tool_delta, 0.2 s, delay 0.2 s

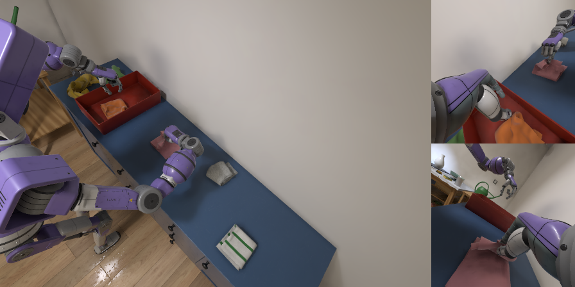R -103 927 604, -33 89 32, -62 -46 63, 0, tips 15 36 125, 17 51 125, 7 45 63, -10 44 56. L -371 817 779, 15 98 -13, -91 9 -40, 18, tips 15 -24 125, 15 -70 125, 7 -43 74, -10 -40 66. Base. Camera 1000, 14 83 53, 99 -16 0

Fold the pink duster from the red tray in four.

R500476512496500500500t503530487i505472485m500499501r500500500 L500500500500500500499t500500500i500500500m500500499r500500500 B500500500
